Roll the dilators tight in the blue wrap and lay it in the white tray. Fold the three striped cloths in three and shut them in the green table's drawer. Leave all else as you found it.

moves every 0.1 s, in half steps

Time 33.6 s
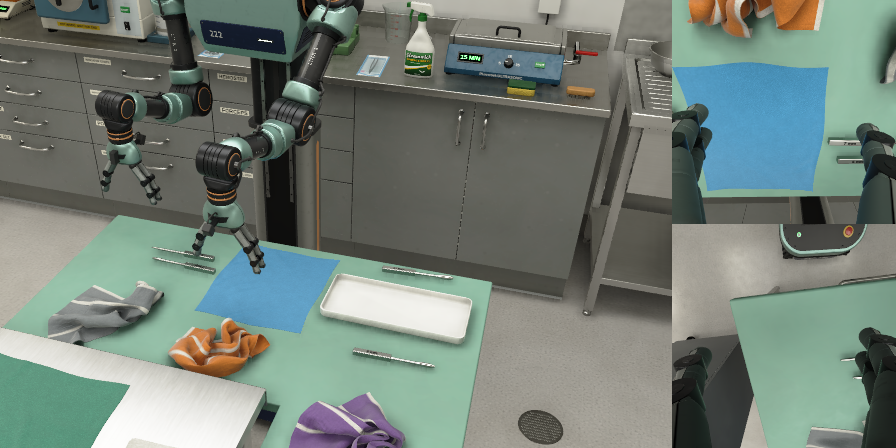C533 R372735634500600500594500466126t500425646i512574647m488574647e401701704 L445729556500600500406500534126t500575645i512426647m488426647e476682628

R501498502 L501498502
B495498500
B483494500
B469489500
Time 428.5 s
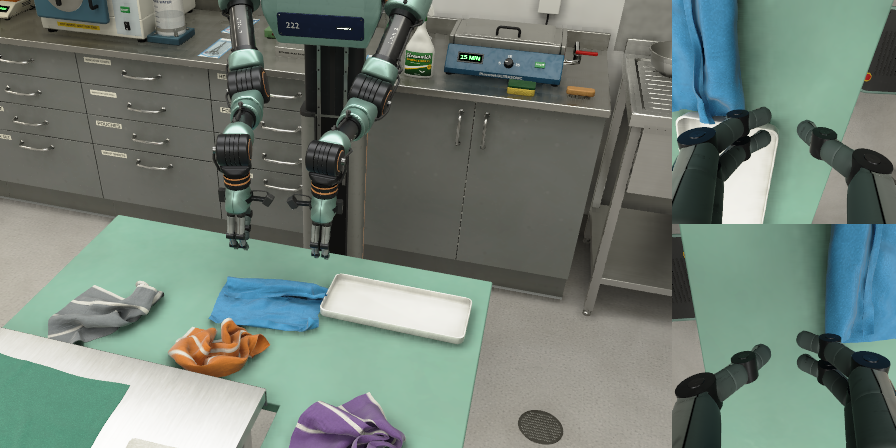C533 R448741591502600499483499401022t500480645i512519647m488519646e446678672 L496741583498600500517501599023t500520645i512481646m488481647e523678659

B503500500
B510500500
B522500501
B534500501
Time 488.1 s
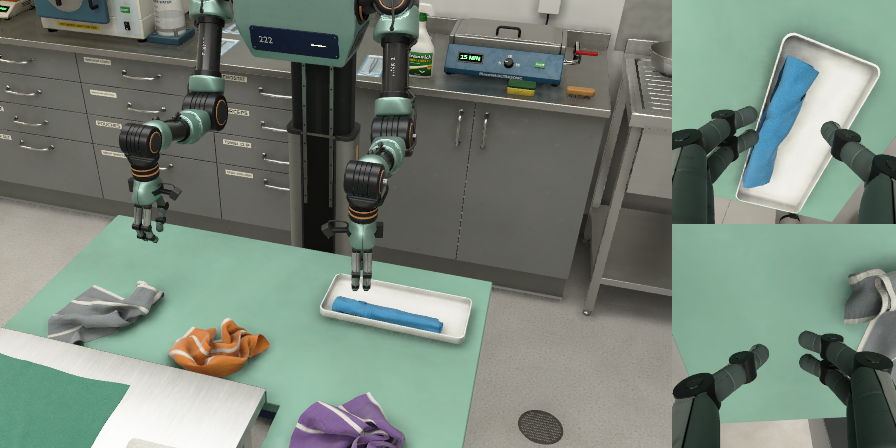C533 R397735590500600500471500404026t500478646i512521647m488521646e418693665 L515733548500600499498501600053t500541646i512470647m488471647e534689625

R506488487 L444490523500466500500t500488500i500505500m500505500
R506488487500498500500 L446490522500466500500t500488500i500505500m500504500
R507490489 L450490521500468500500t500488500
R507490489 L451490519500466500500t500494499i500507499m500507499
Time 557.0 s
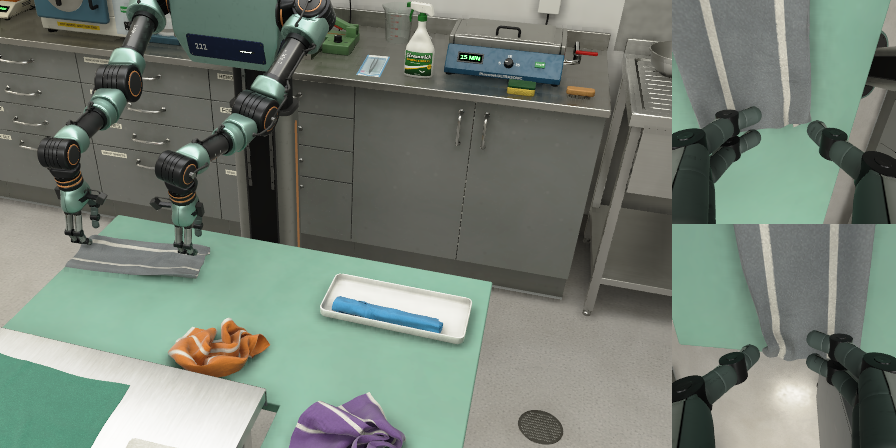C533 R351748607507599515479516403041t500469645i512528647m488528647e363679677 L417748598502597525521476595041t500530645i512472646m488471646e452689656

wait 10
L503498503
hold
hold
L501498504
hold
hold
R500494506502500499500 L502494506
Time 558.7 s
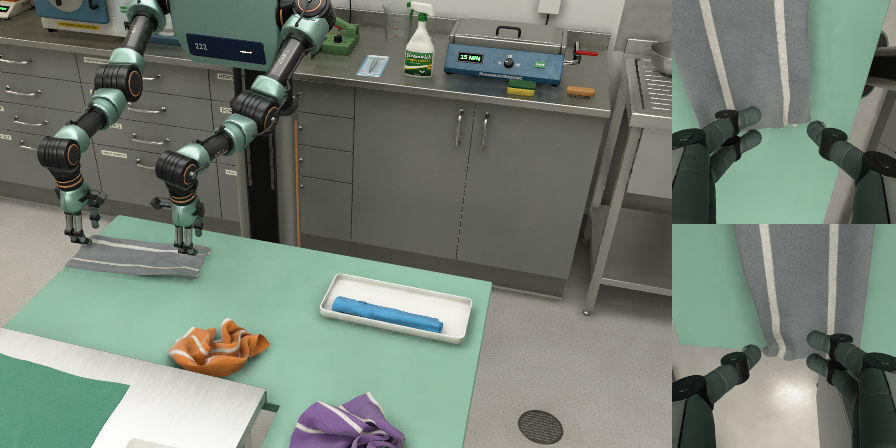C533 R351748607507599515479516403040t500471645i512528646m488528646e363679677 L417748598502597525521476595041t500529645i512472647m488472646e452689656

R501490508 L501490508502500499500
R501484510504502499500 L501484510504500501500
R503480514506502498500 L501478510506500500500
R501474515 L504476511
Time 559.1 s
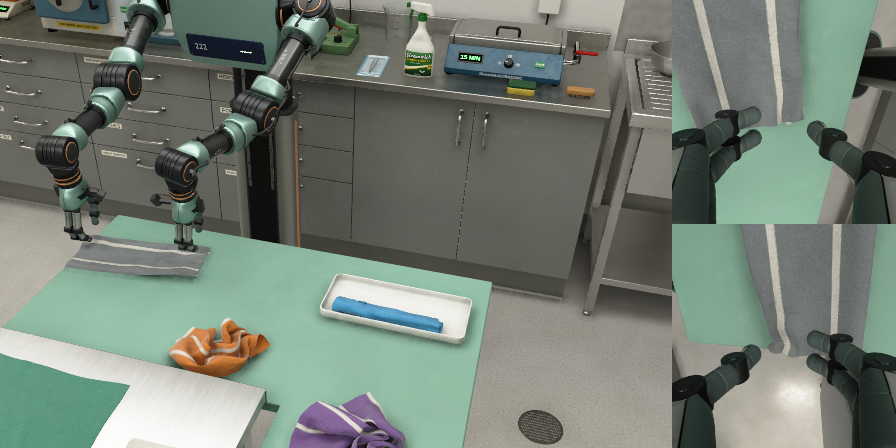C533 R351746608508598517479518404040t500471645i512528646m488528646e362678676 L417746600502596527521474594041t500529645i512472647m488472646e452689656

R501476515504500501500 L504476511
R501476515 L504476511
R500474511 L503476509
R501482510 L503484508
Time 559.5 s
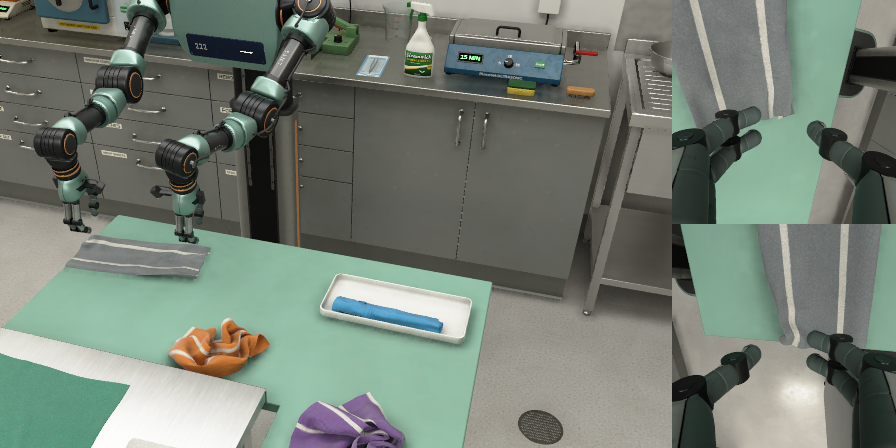C533 R351740610508598519478520404040t500471645i512528646m488528646e363680677 L418740601502596528521473594041t500529645i512472647m488472646e452690657

R501488508502500499500 L501490504
hold
hold
L501498502
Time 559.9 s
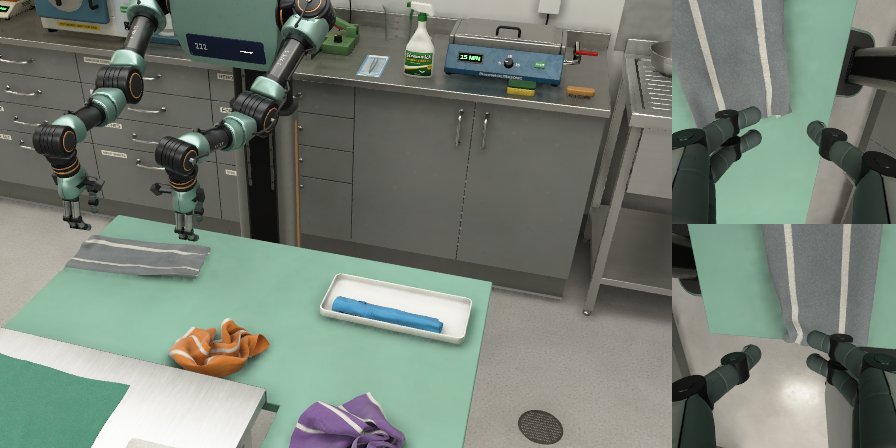C533 R351739611508598520479521405040t500471645i512528646m488528646e363681678 L418739602502596528521472594041t500529645i512472647m488472646e452690657

R501496504
hold
hold
B495500500
B483500500
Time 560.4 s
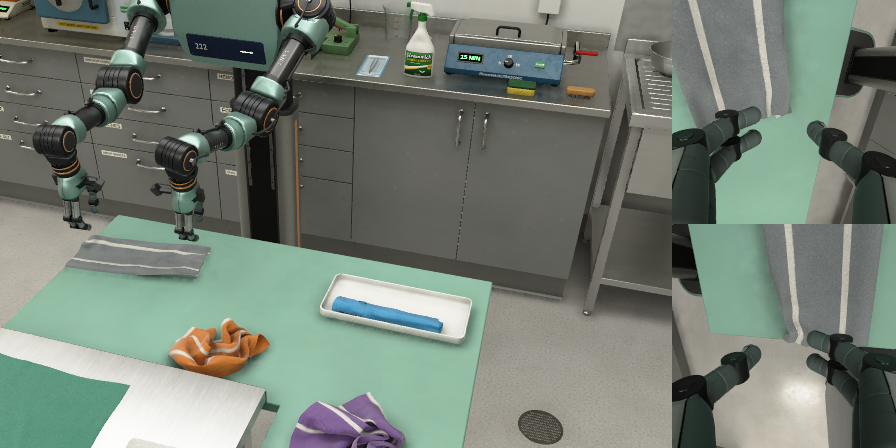C533 R351739611508598520478521405040t500471645i512528646m488528646e363680678 L418739602502596528521472594041t500529645i512472647m488472646e452690658

B469500500
B462500500
B467500500
B481500500
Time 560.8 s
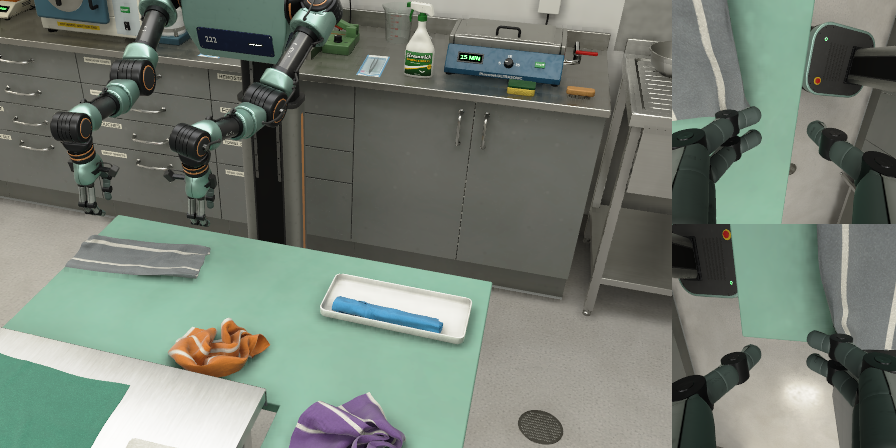C533 R357738627508598519478520404040t500471645i512528646m488528646e367681691 L423738618502596527521473594041t500529645i512472647m488472646e456691671

hold
hold
hold
hold
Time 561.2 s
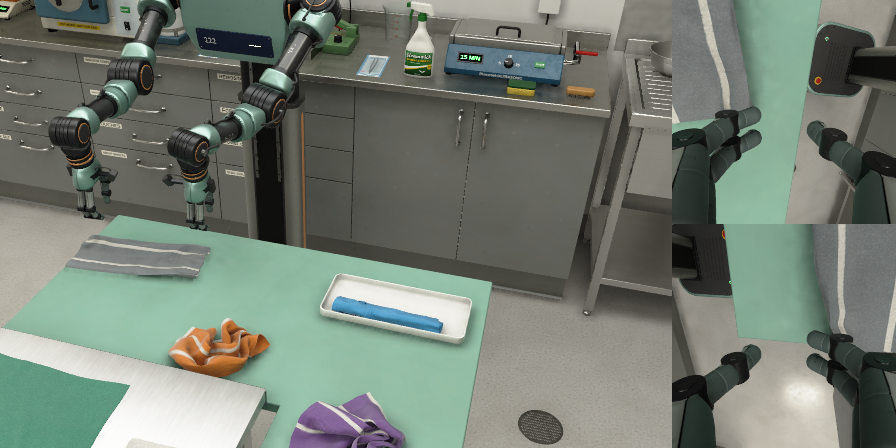C533 R355740623508597521478522405040t500471645i512528646m488528646e367679691 L422740614503596529521472594041t500529645i512472647m488472646e456689671

hold
hold
hold
hold
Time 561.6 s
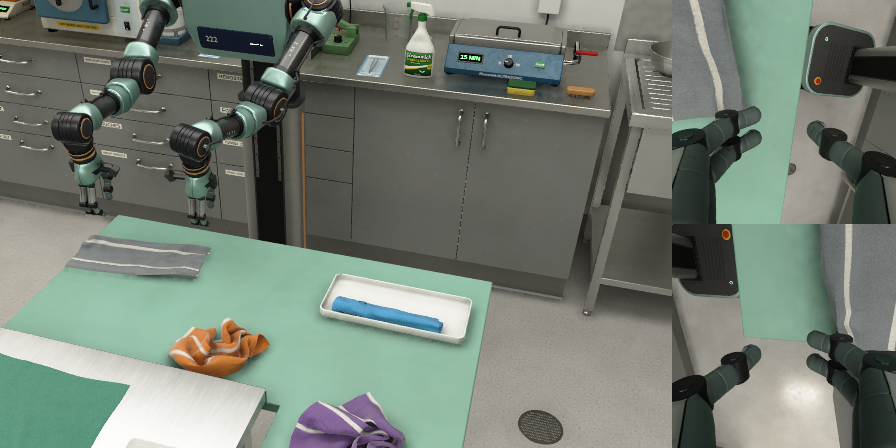C533 R356738626508598520479521405040t500471645i512528646m488528646e367681692 L423739617502596528521473594041t500529645i512472647m488472646e456690672

hold
hold
R501498504498500501500t500507500i500494500m500494500 L501498502498500501500t500494500i500507500m500506500
R503500501496500501500t500512500i500488500m500488500 L498500501496500501500t500488500i500512500m500512500
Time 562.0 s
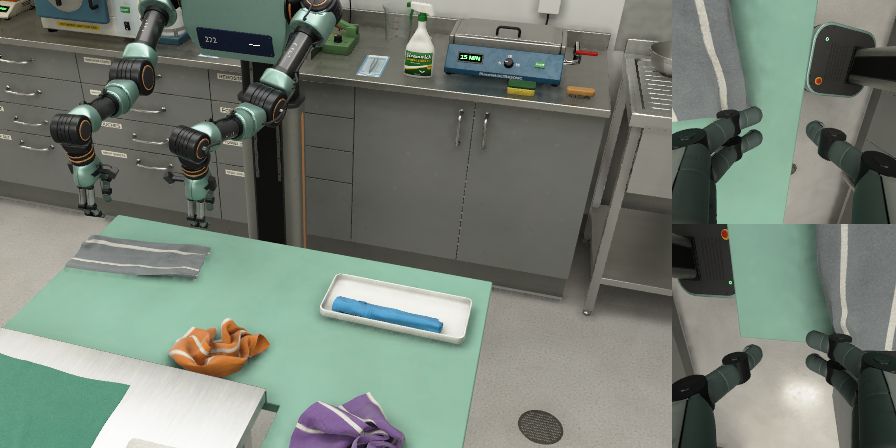C533 R356739625508598520478521405038t500472645i512527646m488527646e367681692 L422739615502596528521473594039t500528645i512473647m488473646e456690671

R502506493492500503500t500512500i500488500m500488500 L495506493492500503500t500488500i500512500
R501510485490502501500t500512500i500488500m500488500 L493510486490502501500t500488500i500512500m500512500
R501516478486502503500t500503499i500497499m500497499 L488514479486502503500t500497499i500503499m500503499
R499516475482502504500t500511496i500491497m500491497 L484516474482502504500t500489496i500509497m500509497
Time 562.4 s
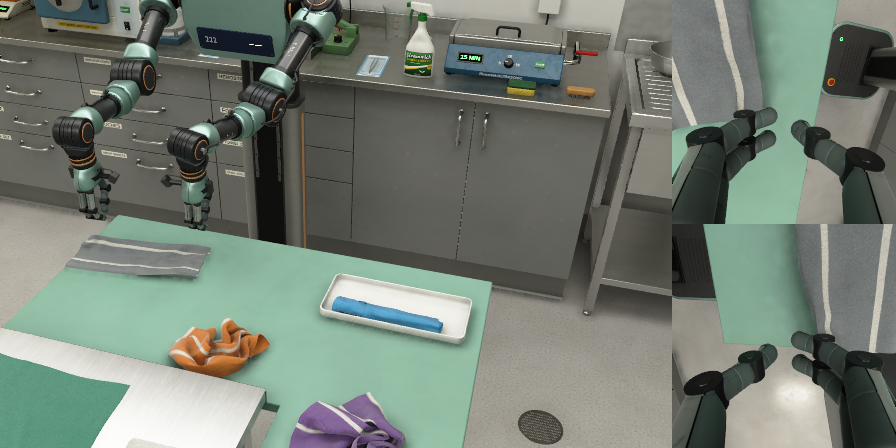C533 R356742620506599511477512403012t500485645i512514646m488514646e368681692 L420742611500598519522481596012t500515645i512486646m488486646e456690672

R500518470479502506500t500502500i500499500m500499500 L484518472481502505500t500498500i500502500m500501500
R499518468477502506500t500510497i500492498m500492498 L482518468479502506500t500490497i500508498m500508498
R499516468477502506500t500498502i500500501m500501501 L480516467479502506500t500502502i500500501m500499501
R500514466477502506500t500504499i500497499m500497499 L479512465479502506500t500496499i500504499m500503499
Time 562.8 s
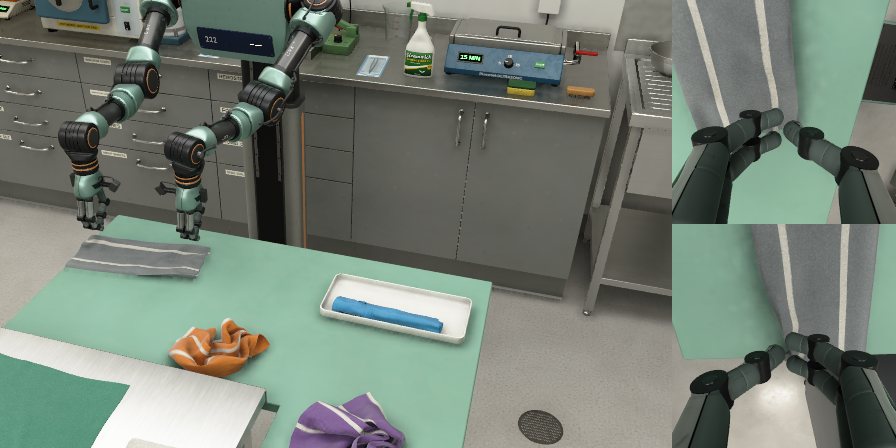C533 R355746612502600495475496403001t500491644i512510645m488510645e369684694 L416747604497600505524496597002t500509644i512491645m488490645e455689672

R501510461477502506500t500510495i500492497m500492497 L478510463479502506500t500490496i500509497m500508497
R501510461479502506500t500500501i500501500m500500501 L475508460477502506500t500500501i500500501m500499500
R499506462477502506500t500494503i500503502m500503502 L476506462477502506500t500506503i500496502m500497502
R499508467476502504500 L479508465479502506500t500508503
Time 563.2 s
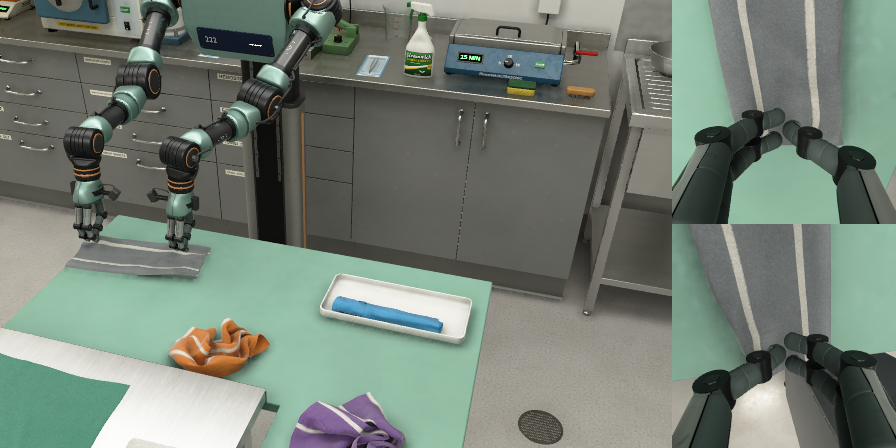C533 R355749603497598479475479406001t500491645i512509645m488509646e370685694 L410749595493599489526512596001t500509645i512492646m488490645e453688671

R498514477481500505500 L487512475482502504500
R496516484484500504500 L492516484484502504500
R499522490t500499500 L497524492490500501500
R499526496496500501500 L499528496494500502500
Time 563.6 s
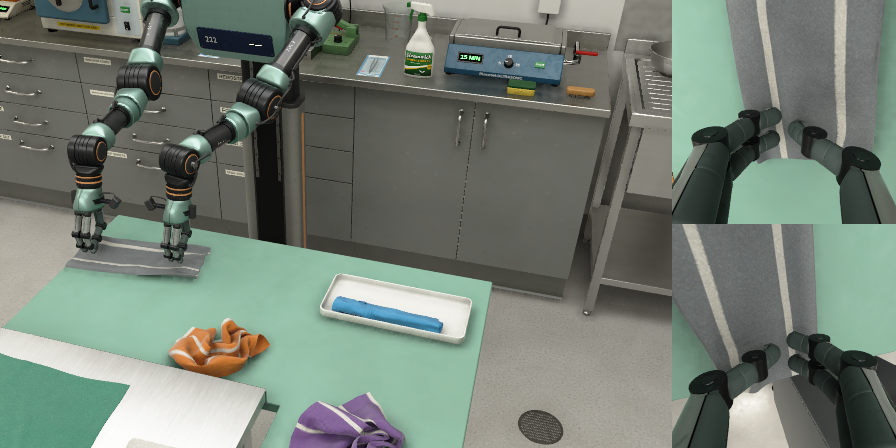C533 R354753599496596471475471408005t500488646i512511646m488511646e370686695 L408753591491598481526521594006t500512645i512490647m488489646e453688672

R497518499496500501500 L501520497
R499512503 L503514501
R501504504
hold
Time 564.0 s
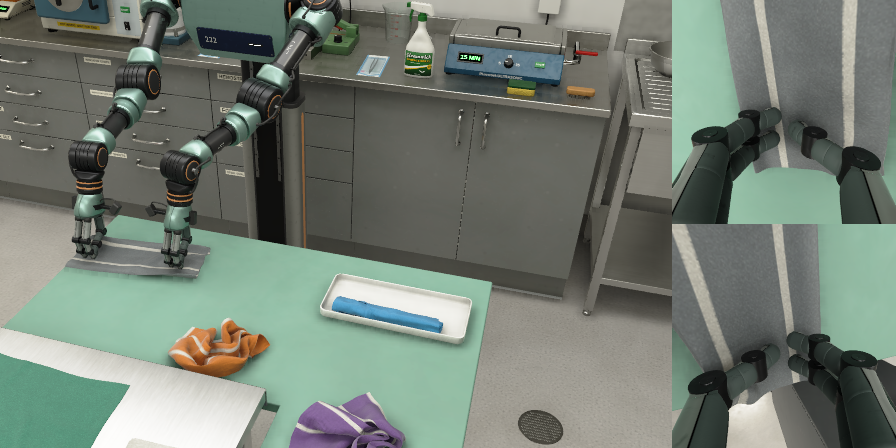C533 R354756599495595469475469408005t500488646i512511646m488511646e370685694 L408756590491597480526522594006t500512645i512490647m488489646e453687671

L501496504
hold
hold
R501498504 L501498502
L501500502
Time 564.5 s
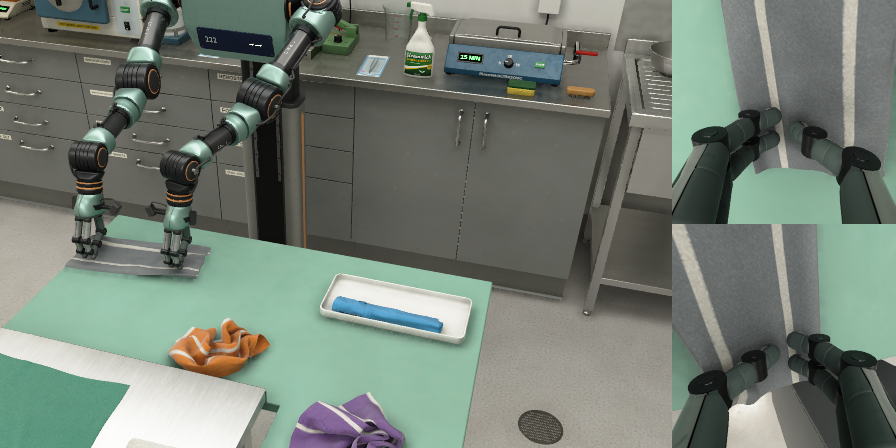C533 R354756598495595469475469408005t500488646i512511646m488511646e370685694 L408757590491597480526522594006t500512645i512490647m488489646e453687671

R501498504 L501500504
L503500503
R501498504 L501502504
hold
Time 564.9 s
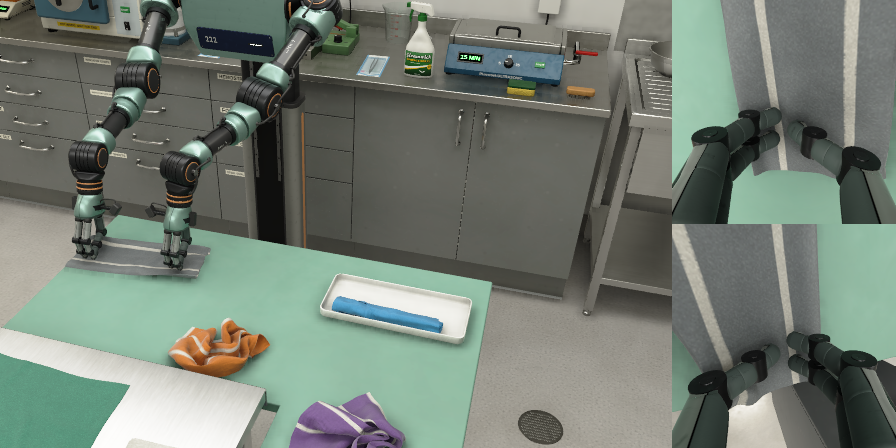C533 R354757598495595469475469408005t500488645i512511646m488511646e370684694 L408757590491597480526522594005t500512645i512490647m488489646e453686670

L501502504
R499500504
Lt500501501
L503500503
R501498504
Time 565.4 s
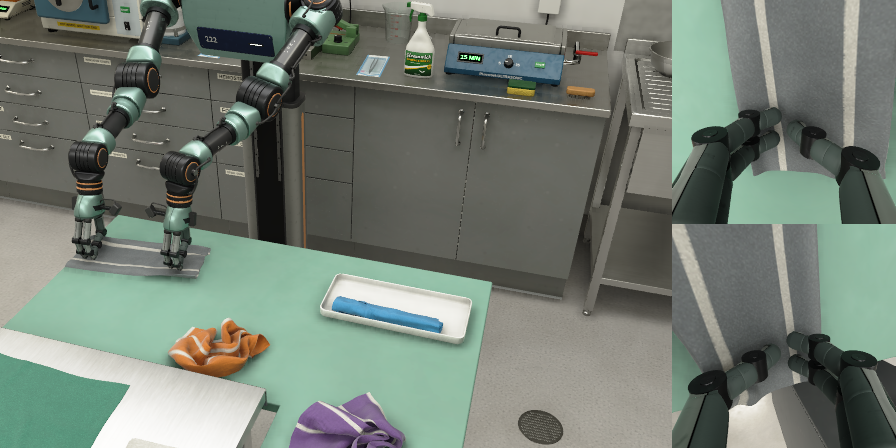C533 R354757598495595469475469408005t500488645i512511646m488511646e370684693 L408757590491597480526522594005t500511645i512490647m488489646e453686670

Lt500502501
hold
R502500506 L504502505
R503500509502500499500 L505502509502500499500
R505500515506500498500t500499501 L507502513504500499500t500502502
R509502518508500497500t500498501 L509502518506500498500t500503502
